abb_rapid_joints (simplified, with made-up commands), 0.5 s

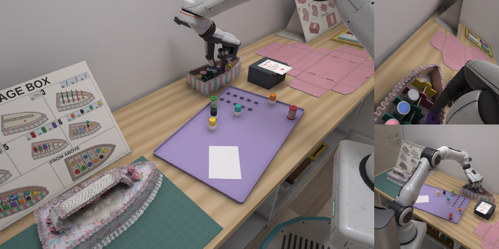R joints 21 45 71 -67 87 85, 636 -377 79, -2 -4 -100, -44 -90 4, 10, tips 21 45 176, 22 88 178, 10 63 90, -14 60 80, -31 59 72. Torso joints 485. Base. Camera 327 534 570, 36 -68 -64, -90 -42 -5
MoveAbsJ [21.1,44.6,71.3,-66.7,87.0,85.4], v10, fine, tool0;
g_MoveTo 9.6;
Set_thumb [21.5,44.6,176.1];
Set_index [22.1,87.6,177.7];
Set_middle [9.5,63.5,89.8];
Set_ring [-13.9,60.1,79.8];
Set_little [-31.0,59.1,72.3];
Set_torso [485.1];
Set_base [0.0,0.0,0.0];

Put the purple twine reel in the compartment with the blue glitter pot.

MoveAbsJ [21.0,46.1,72.1,-66.3,84.7,88.0], v50, fine, tool0;
g_MoveTo 0.0;
Set_thumb [22.2,52.7,173.6];
Set_index [23.6,79.7,175.3];
Set_middle [9.4,63.5,89.7];
Set_ring [-14.1,60.5,79.7];
Set_little [-30.2,58.5,73.0];
